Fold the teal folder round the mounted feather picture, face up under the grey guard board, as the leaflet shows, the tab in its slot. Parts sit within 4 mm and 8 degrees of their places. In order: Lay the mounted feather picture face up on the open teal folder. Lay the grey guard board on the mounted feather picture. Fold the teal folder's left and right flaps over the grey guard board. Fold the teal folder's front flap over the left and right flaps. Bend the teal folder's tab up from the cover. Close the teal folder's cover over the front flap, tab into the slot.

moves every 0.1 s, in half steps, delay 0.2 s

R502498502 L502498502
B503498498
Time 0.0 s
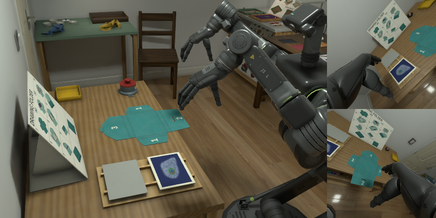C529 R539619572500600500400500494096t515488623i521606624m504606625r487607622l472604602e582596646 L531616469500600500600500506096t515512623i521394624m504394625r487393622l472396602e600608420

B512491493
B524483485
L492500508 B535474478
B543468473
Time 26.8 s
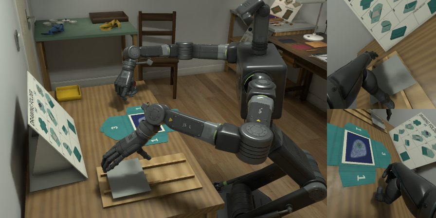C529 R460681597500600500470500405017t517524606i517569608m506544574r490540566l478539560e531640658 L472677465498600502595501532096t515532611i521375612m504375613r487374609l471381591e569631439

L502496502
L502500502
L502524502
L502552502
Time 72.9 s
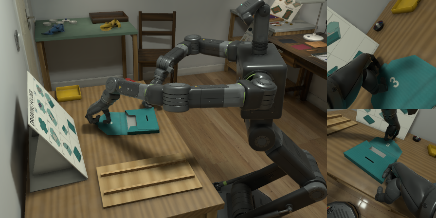C529 R494688587523592469409509460017t517524606i517568607m506544574r490540566l478539560e544639680 L433688550508600499599492489019t517475607i516427609m506456574r490460566l478461560e515626498

Ri497510505 L514468505500500494500i501508497
L516466505
L518468507500502494500i501508497
Ri497511505 L520468507i502509497
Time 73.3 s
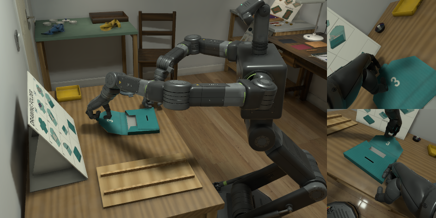C529 R494688587523592469409509460017t517524606i517568607m506544574r490540566l478539560e544639680 L435682550510599499599490490018t517475607i516428608m506456574r490460566l478461560e515623498

L524470509500502494500
L526470509
L526470507
Ri497512504 L530474509e506476490
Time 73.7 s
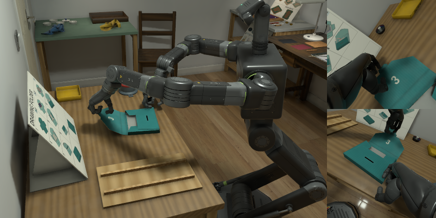C529 R494688587523592469409509460017t517524606i517568608m506544574r490540566l478539560e544639680 L438676551512599498599488490016t517475607i517431607m506456574r490460566l478461560e516620497

L532474508i500504500
L534474508
L528476507500502498500i500502501
L502478502500500496500i500501501
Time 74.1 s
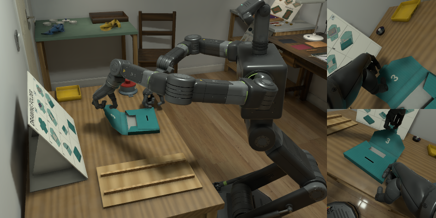C529 R494688587523592469409509460018t517524606i517569608m506544574r490540566l478539560e544639681 L443671552513599498599487490015t517475607i518434606m506456574r490460566l478461560e517615494

L474486495500500494500i500499501
R500510500 L454514492500500494500
R500506500 L449548488500500494500i499497501
L447574489500500490500i499497500
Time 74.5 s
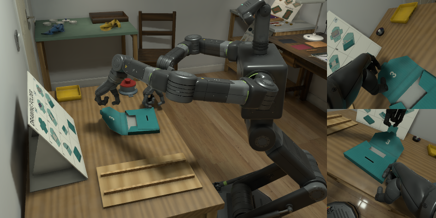C529 R494688587522592469409509460018t517524606i517570608m506544574r490540566l478539560e544639680 L442667552515599498598485489015t517475607i518434607m506456574r490460566l478461560e516616497

L451576490500500490500
L470552493498500492500
Ri498509504 L488522497i500499500
hold
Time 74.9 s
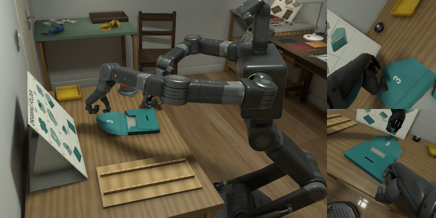C529 R494688587523592469409509460019t517524606i517571608m506544574r490540566l478539560e544638680 L433681550522597498597478489016t517475607i517431607m506456574r490460566l478461560e513625508

Ri498508504
R502508500
Ri498507503
hold
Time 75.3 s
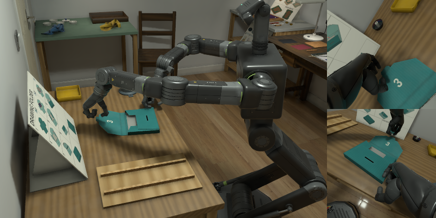C529 R494688587523592469409509460019t517524606i517571609m506544574r490540566l478539560e544638680 L432682550523597497597477490017t517475607i517431608m506456574r490460566l478461560e513626509

Ri498506503 L500502498
L496526494500498492500
L492550492499496486500
Ri499505502 L494556494499498486500
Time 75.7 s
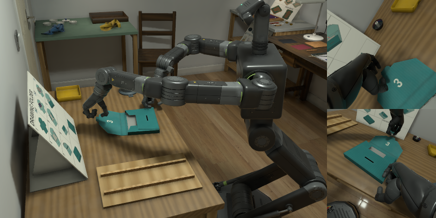C529 R494688587523592469409509460019t517524606i517571609m506544574r490540566l478539560e544638680 L432682550523597497597477490017t517475607i517431608m506456574r490460566l478461560e513627510

L502538498500500490500
Ri499504502 L516516501500500496500
L526506503
L524500501500500510500e501482432
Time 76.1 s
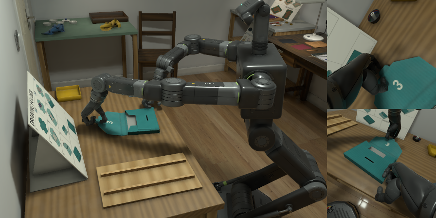C529 R494688587523592469409509460019t517524606i517571608m506544574r490540566l478539560e544638680 L431691549531595497595469491017t517475607i517430608m506456574r490460566l478461560e512632518

Ri499503502 L516500499501500518500e503482434
L508502498501500528500e509480430
L506504500504500534500
Ri499502502 L506506500506500534500t500501500
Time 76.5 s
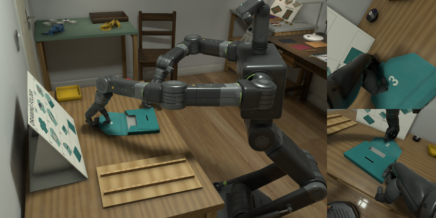C529 R494688587523592469409509460019t517524606i517571608m506544574r490540566l478539560e544638680 L435692550524597497597476491017t517475607i517430608m506456574r490460566l478461560e513629505

L506506500505500530500t500501500
L504506500503500524500i500502499
Ri499502502 L502506500501500524500t500501501i500502499
Ri499502502 L504504500501500524500t501497500i501506497m500500499r500500499l500500499
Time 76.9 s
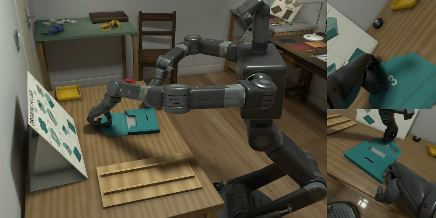C529 R494688587523592469409509460019t517524606i517571608m506544574r490540566l478539560e544638680 L434693550503600500600497491017t517475605i517429609m506456574r490460566l478461560e515627495

Ri499501502 L506502502503500526500t501492499i502511495m500500497r500500497l501500497
L506498502503500522500t502486497i503516493
L508498502501500516500t502486496i503515493m500500497r500500497
Ri499502501 L512500503500500500500t501491498i502511496m500500497r500500497l501500498e500494500
